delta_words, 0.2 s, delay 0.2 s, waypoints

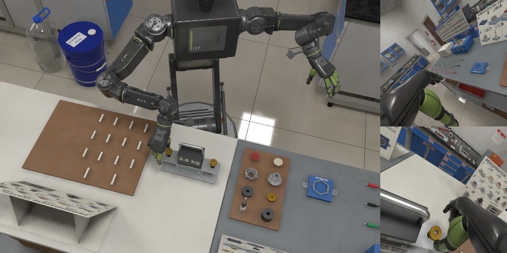R -83 1409 803, 6 100 -3, -43 0 -90, 48, tips 10 1 123, 15 84 125, 6 44 74, -10 40 66, -22 39 60. L 551 1240 1029, 16 97 -20, -60 26 76, 96, tips 15 12 123, 21 -106 124, 4 -106 125, -13 -107 122, -28 -104 102. Base. Camera 1510, 1 83 56, 100 -2 0

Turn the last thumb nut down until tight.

R right 15 near 14 tipaway 0 close 13t509508501i500500500m500500500r500501499l501501499 L right 1 B500500500
